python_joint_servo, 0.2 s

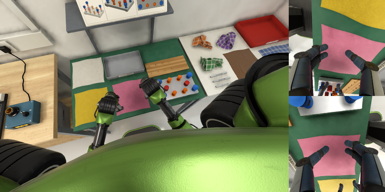R joints -25 -17 127 -17 -75 -155, 388 -110 884, 0 0 -100, -100 1 0, 39, tips 0 -29 145, 12 27 147, -12 28 147. L joints -28 -23 130 -19 -69 -139, 358 91 875, 4 -15 -99, 99 16 1, 43, tips 0 30 145, 12 -30 146, -12 -30 146. Torso joints 651. Base. Head -15 69. Camera 85 -14 1630, 35 -9 -93, -26 -97 0
right.servo_j([-0.441, -0.289, 2.221, -0.295, -1.300, -2.709])
right.gripper.move(0.039)
right.move_thumb(0.000, -0.029, 0.145)
right.move_index(0.012, 0.027, 0.147)
right.move_middle(-0.012, 0.028, 0.147)
left.servo_j([-0.492, -0.403, 2.266, -0.327, -1.211, -2.422])
left.gripper.move(0.043)
left.move_thumb(0.000, 0.030, 0.145)
left.move_index(0.012, -0.030, 0.146)
left.move_middle(-0.012, -0.030, 0.146)
torso.move(0.651)
base.move(0.000, 0.000, 0.000)
head.move(-0.260, 1.199)

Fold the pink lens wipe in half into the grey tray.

right.servo_j([-0.440, -0.268, 2.179, -0.296, -1.279, -2.703])
right.gripper.move(0.040)
right.move_index(0.012, 0.028, 0.147)
right.move_middle(-0.012, 0.028, 0.146)
left.servo_j([-0.478, -0.351, 2.226, -0.320, -1.226, -2.515])
left.gripper.move(0.017)
left.move_thumb(0.000, 0.011, 0.140)
left.move_index(0.012, -0.015, 0.143)
left.move_middle(-0.012, -0.015, 0.143)
